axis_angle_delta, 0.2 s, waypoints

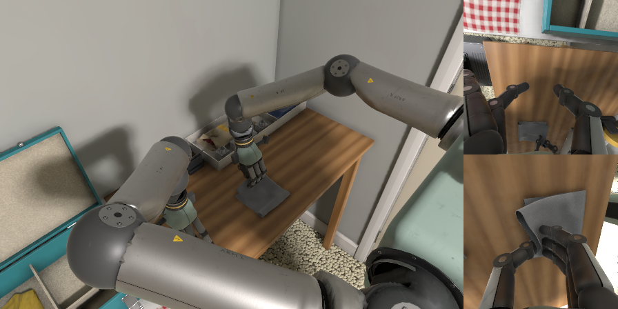R 600 -103 48, -24 0 -97, -97 4 24, 0, tips 0 -9 143, 23 7 146, 0 8 147, -23 8 146. L 560 218 120, 6 -1 -100, 100 1 6, 39, tips 0 30 145, 23 -102 130, 0 -27 146, -23 -103 129. Base. Camera 96 459 886, 53 -49 -69, -70 -71 -3

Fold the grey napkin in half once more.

right position: 0.1 0.0 -0.2; rotation: -0.22 -0.98 0.02 0.1; thumb: 0.0 0.1 0.0; index: 0.0 0.0 0.0; middle: 0.0 -0.2 -0.1; ring: 0.0 0.1 0.0
left position: 0.0 0.0 0.0; gripper: 3.9; thumb: 0.0 0.0 0.0; index: 0.0 0.0 0.0; middle: 0.0 0.1 0.0; ring: 0.0 0.0 0.0
base: 0.0 0.0 0.0
